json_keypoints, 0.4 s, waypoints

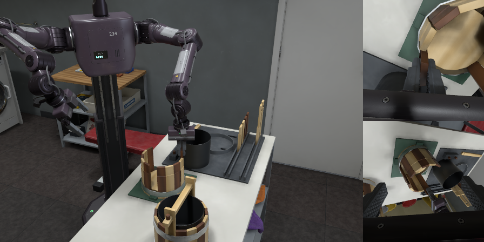R 537 -187 1216, -18 54 -82, -86 32 40, 110. L 573 201 1001, 0 0 -100, -36 -93 0, 9. Base. Camera 1727 -248 1778, -83 32 -45, 37 93 -1
{"right": {"points": [559.6, -251.0, 1315.2, 593.4, -207.2, 1190.4, 481.5, -166.1, 1242.2]}, "left": {"points": [572.9, 200.9, 1120.7, 567.9, 187.5, 1000.7, 578.3, 214.2, 1000.7]}, "base": [0.0, 0.0, 0.000]}

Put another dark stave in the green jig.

{"right": {"points": [559.3, -251.3, 1315.2, 593.5, -208.2, 1190.3, 481.7, -166.3, 1241.8]}, "left": {"points": [573.6, 204.8, 1120.9, 570.5, 195.1, 1001.0, 577.6, 213.8, 1000.9]}, "base": [0.4, -0.4, 0.000]}
